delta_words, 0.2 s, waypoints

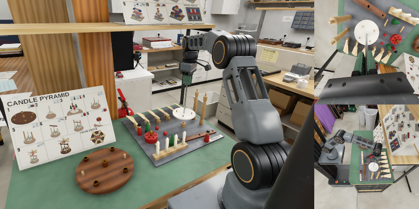R 162 326 875, 0 100 0, -49 0 -87, 8. Base. Camera 622, 1 47 88, 100 -2 0

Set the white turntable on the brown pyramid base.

R left 7 up 12 near 8 close 8 B500500500
